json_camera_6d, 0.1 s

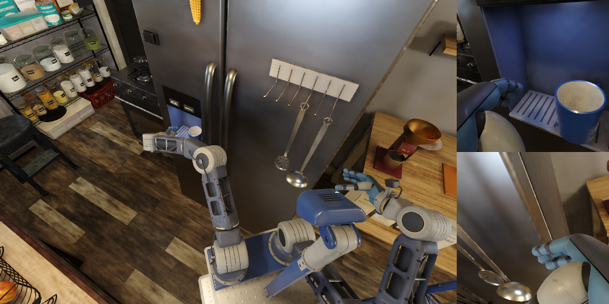R 352 85 679, -78 -13 61, 61 -38 70, 81, tips 13 -10 103, 18 89 104, 3 90 105, -11 90 102. L -257 -75 1179, 60 30 74, 35 73 -58, 81, tips 13 30 91, 18 -108 92, 4 -108 93, -11 -107 91. Camera 1900, 4 -63 -78
{"right": {"position": [0.352, 0.085, 0.679], "rotation": [-0.145, -0.915, -0.376, 0.609, -0.382, 0.695], "gripper": 0.081, "thumb": [0.013, -0.010, 0.103], "index": [0.018, 0.089, 0.104], "middle": [0.003, 0.090, 0.105], "ring": [-0.011, 0.090, 0.102]}, "left": {"position": [-0.257, -0.075, 1.179], "rotation": [0.718, -0.611, -0.333, 0.355, 0.733, -0.580], "gripper": 0.081, "thumb": [0.013, 0.030, 0.091], "index": [0.018, -0.108, 0.092], "middle": [0.004, -0.108, 0.093], "ring": [-0.011, -0.107, 0.091]}}

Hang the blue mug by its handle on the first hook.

{"right": {"position": [0.352, 0.085, 0.680], "rotation": [-0.145, -0.915, -0.376, 0.609, -0.382, 0.695], "gripper": 0.081, "thumb": [0.013, -0.010, 0.103], "index": [0.018, 0.089, 0.104], "middle": [0.003, 0.090, 0.105], "ring": [-0.011, 0.090, 0.102]}, "left": {"position": [-0.243, -0.092, 1.192], "rotation": [0.718, -0.611, -0.333, 0.354, 0.734, -0.580], "gripper": 0.081, "thumb": [0.013, 0.019, 0.098], "index": [0.018, -0.096, 0.100], "middle": [0.003, -0.097, 0.101], "ring": [-0.011, -0.097, 0.098]}}
